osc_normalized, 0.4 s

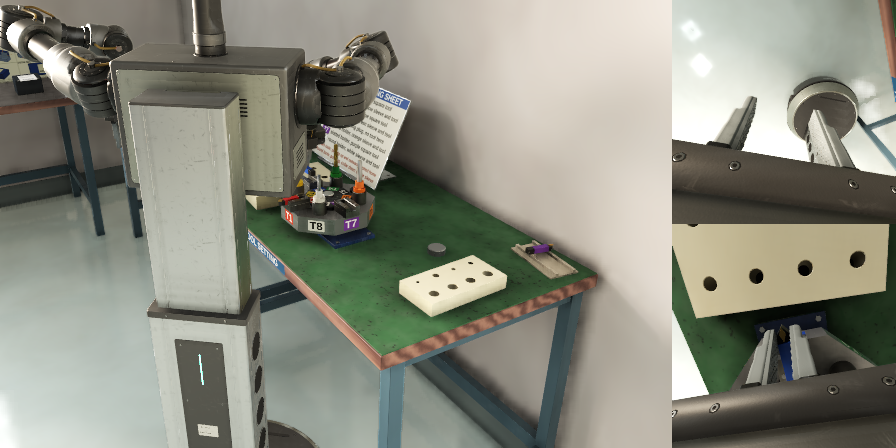R 605 -63 135, 16 14 -98, 65 -76 0, 14. L 440 399 232, 0 0 -100, -3 -100 0, 58. Base. Camera -1268 -469 889, 88 14 -45, 16 -99 0

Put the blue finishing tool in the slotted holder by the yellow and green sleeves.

[-0.007, -0.012, -0.026, 0.000, 0.000, 0.000, 0.99, 0.000, 0.000, 0.000, 0.000, 0.000, 0.000, -0.06, 0.000, 0.000, 0.000]
